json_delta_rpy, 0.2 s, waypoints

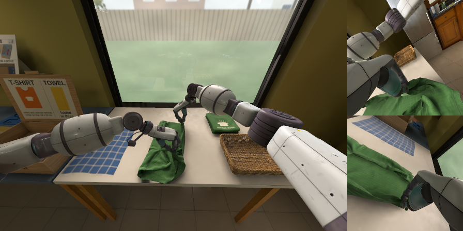R 926 -61 54, -4 -17 -98, 26 95 -18, 0, tips 21 49 154, 28 66 155, 5 61 155. L 621 2 97, 1 -29 -96, -7 95 -29, 0, tips 17 -47 153, 26 -61 154, 5 -62 154. Base. Head 0 35. Camera 232 0 581, 82 0 -57, 0 -100 0

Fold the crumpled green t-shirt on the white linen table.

{"right": {"position": {"x": 0.8, "y": 11.4, "z": -2.9}, "rotation": {"roll": -2.0, "pitch": 0.5, "yaw": 0.0}, "thumb": {"thumb_x": 3.5, "thumb_y": 29.4, "thumb_z": -11.8}, "index": {"index_x": 0.2, "index_y": -18.3, "index_z": -8.0}, "middle": {"middle_x": 1.2, "middle_y": -8.4, "middle_z": -4.6}}, "left": {"position": {"x": 2.9, "y": 19.4, "z": -12.8}, "rotation": {"roll": -2.0, "pitch": 0.0, "yaw": -1.5}, "thumb": {"thumb_x": 7.4, "thumb_y": -28.0, "thumb_z": -11.5}, "index": {"index_x": 2.3, "index_y": 18.3, "index_z": -7.9}, "middle": {"middle_x": 1.1, "middle_y": 8.2, "middle_z": -4.4}}, "base": {"forward": 0.0, "left": -0.1, "turn_left": 0.0}}
